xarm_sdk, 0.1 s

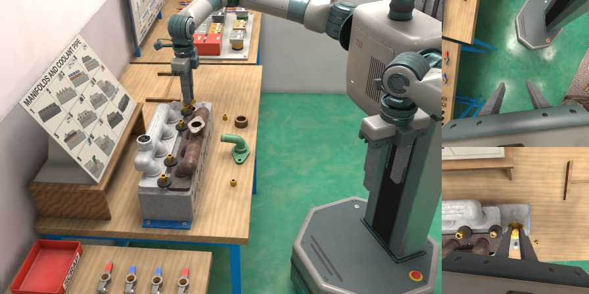R 600 -330 153, 0 0 -100, -59 -81 0, 20. L 354 403 289, 0 0 -100, -100 2 0, 58. Base. Camera 912 1019 970, -24 -76 -60, -94 33 -4
right.set_servo_cartesian([599.8, -330.0, 152.6, 179.8, 0.0, -36.1])
right.set_gripper_position(136)
left.set_servo_cartesian([354.4, 402.9, 288.6, -179.9, 0.0, -90.9])
left.set_gripper_position(383)
base.move(0.0, 0.0, 0.0)

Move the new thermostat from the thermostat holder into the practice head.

right.set_servo_cartesian([599.8, -330.1, 145.8, 180.0, -0.1, -36.1])
right.set_gripper_position(0)
left.set_servo_cartesian([354.2, 402.9, 288.7, -179.9, -0.1, -90.9])
base.move(-0.1, 0.0, 0.0)
